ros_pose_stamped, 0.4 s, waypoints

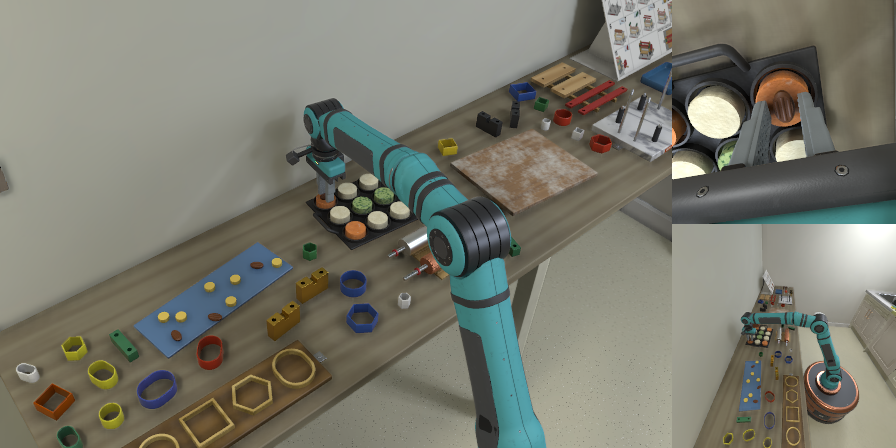R 757 -456 42, 0 0 -100, 88 -48 0, 26. Camera 79 742 1181, 35 -65 -67, -88 -48 0
pose: {position: {x: 0.7570, y: -0.4558, z: 0.0421}, orientation: {x: -0.859, y: -0.511, z: 0.001, w: 0.002}}
gripper: {position: 0.0265}

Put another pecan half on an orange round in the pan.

pose: {position: {x: 0.7589, y: -0.4425, z: 0.0668}, orientation: {x: -0.850, y: -0.526, z: -0.001, w: -0.001}}
